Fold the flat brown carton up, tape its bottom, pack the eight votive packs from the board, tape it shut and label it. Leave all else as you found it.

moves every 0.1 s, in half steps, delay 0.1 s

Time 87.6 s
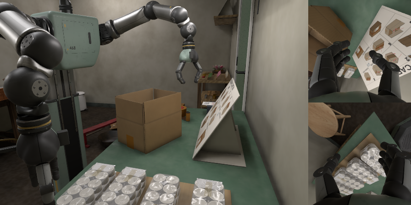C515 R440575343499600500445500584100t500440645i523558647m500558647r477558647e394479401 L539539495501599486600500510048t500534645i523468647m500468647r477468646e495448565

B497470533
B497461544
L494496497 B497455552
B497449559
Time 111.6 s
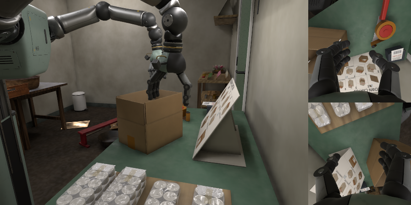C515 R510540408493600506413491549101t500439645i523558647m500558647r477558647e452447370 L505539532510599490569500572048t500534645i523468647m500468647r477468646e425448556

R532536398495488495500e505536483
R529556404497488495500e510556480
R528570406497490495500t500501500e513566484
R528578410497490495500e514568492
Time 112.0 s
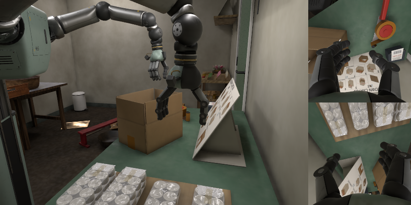C515 R518550385495600504409494541101t500439645i523558647m500558647r477559647e452454363 L505539531510599490569500572048t500534645i523468647m500468647r477468646e425448556

R525582413497490495500e515572499
R525584411497490495500e518580512
R526580415497490495500e522584525
R526580419497490493500e521590537
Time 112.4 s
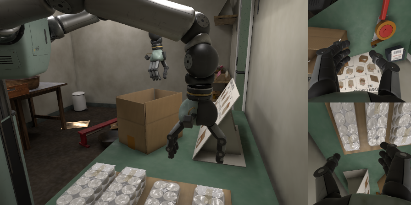C515 R525569365497600502406497534100t500440645i523558647m500558647r477559647e454469362 L505539531510599490569500572048t500534645i523468647m500468647r477468646e425448556

R523574423497492495500e523590561
R513546452497494495500e516566552
R505512487e508532524
Re504512511
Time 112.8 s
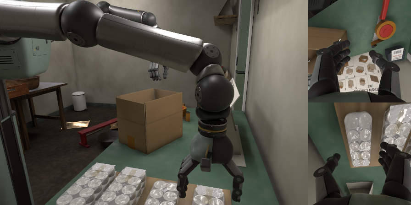C515 R529583351500600500404500528100t500440645i523558647m500558647r477559647e458486371 L505539531510599490569500572048t500534645i523468647m500468647r477468646e425448556

hold
hold
hold
hold
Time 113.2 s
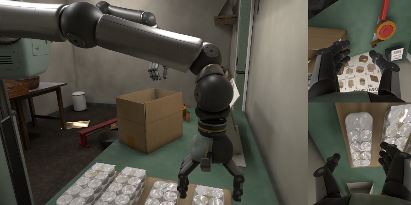C515 R530582351500600500404500528100t500440645i523558647m500558647r477559647e458487371 L505539531510599490569500572048t500534645i523468647m500468647r477468646e425448556

hold
R491496506
hold
hold
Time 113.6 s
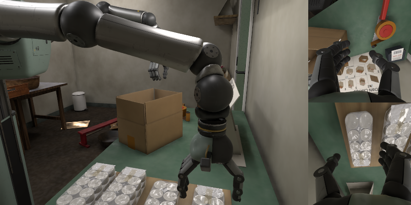C515 R529582352500600500404500528100t500440645i523558647m500558647r477559647e458486370 L505539531510599490569500572048t500534645i523468647m500468647r477468646e425448556

R493496503
hold
R493500503t500501500m500499500r500499500
R494522501500502500500t500505500i500496500m500496500r500495500
R494548501t500508500i500493500m500492500r500492500
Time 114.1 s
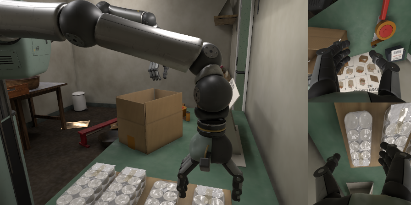C515 R529583352501600500404500529099t500440645i523558647m500558647r477558647e458486370 L505539531510599490569500572048t500534645i523468647m500468647r477468646e425448556

R493562503t500511500i500490500m500490500r500490500
R493558503500500500500t500509500i500489500m500489500r500489500
R493546503t500507500i500489500m500489500r500488500
R493530503t500505500i500490500m500495500r500495500
